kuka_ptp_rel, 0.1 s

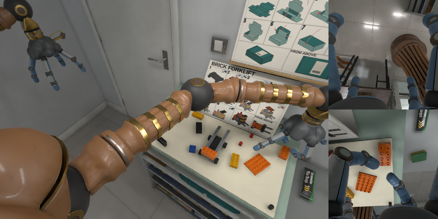R joints 55 85 91 61 93 88 -103, 158 -1018 74, -1 2 -100, -97 23 1, 28, tips 0 -24 162, 144 0 159, 0 24 162, -143 0 160. L joints 3 104 -85 64 -80 101 -28, 745 -120 335, 0 0 -100, 0 -100 0, 195, tips 0 110 179, 110 0 179, 0 -110 179, -110 0 179. Torso joints 307. Base. Camera -73 -448 748, 69 -14 -71, -29 -95 -9

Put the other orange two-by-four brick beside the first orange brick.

R: PTP_REL {A1 0.44, A2 -0.13, A3 0.09, A4 -0.74, A5 0.09, A6 -0.17, A7 -0.20}
R: GRIP(29.0)
R: SET_thumb({thumb_x 0.0, thumb_y 0.1, thumb_z 0.9})
R: SET_index({index_x 2.3, index_y 0.0, index_z -2.2})
R: SET_middle({middle_x 0.1, middle_y 0.5, middle_z 1.0})
R: SET_ring({ring_x -2.6, ring_y 0.0, ring_z -1.0})
